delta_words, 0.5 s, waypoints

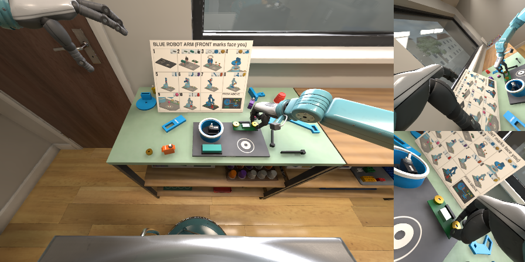R 248 430 358, -2 100 4, -34 -4 94, 8, tips 14 30 124, 16 63 125, 6 44 69. L -226 142 357, 44 86 25, -75 50 -43, 96, tips 15 17 121, 21 -110 122, 4 -111 123. Base. Camera 1274, 0 80 59, 100 0 0

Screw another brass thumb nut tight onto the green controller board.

R left 1 cw 9 close 8t506533486i506467483m500500495 L right 0 close 1t500500500i500500499m500500500 B500500500
